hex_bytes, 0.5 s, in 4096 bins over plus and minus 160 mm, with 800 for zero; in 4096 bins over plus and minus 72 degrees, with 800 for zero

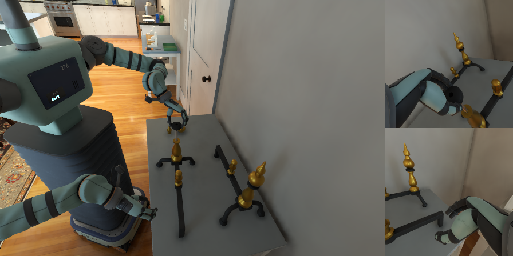R -111 603 289, 46 77 45, 70 0 -72, 44, tips 13 11 105, 18 67 106, 3 68 106. L -37 477 584, 2 97 -26, -99 5 11, 38, tips 12 -13 104, 18 -63 105, 3 -63 105. Base. Camera 1552, 4 64 77, 100 -6 0

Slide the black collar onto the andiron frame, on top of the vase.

8047FB80080080080073D8008008008008008008008008007D880088E800800800B69800800800800800800800800800800800800
